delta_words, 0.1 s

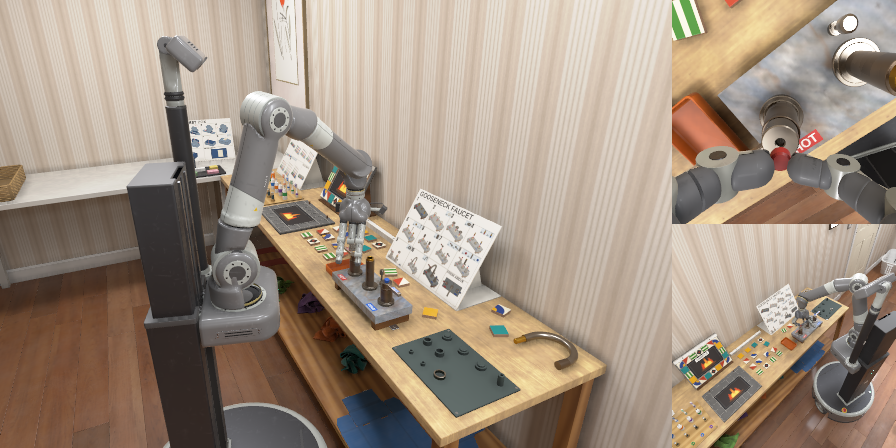R 55 658 1376, 0 100 0, -25 0 -97, 8, tips 0 -19 158, 30 101 173, 0 13 160, -30 106 172. Base. Camera 822, -1 39 92, 100 1 0

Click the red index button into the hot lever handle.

R down 6 tipaway 0 close 8t500504498i500500500m500495498r500505496 B500500500
